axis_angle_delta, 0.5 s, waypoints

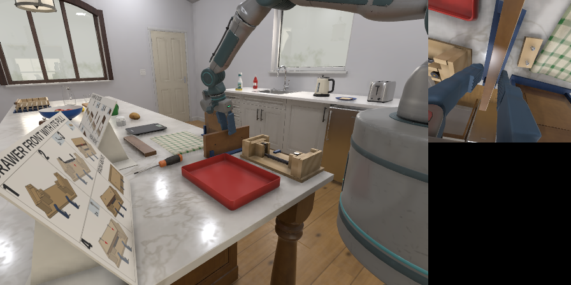R 715 -70 102, -2 -26 -97, 100 -5 0, 33. Base. Camera -5 560 374, 75 -58 -33, -62 -78 -2

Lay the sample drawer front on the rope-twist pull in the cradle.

position: -0.5 0.1 -2.7; rotation: 0.19 0.18 -0.96 0.6
base: 0.0 0.0 0.0
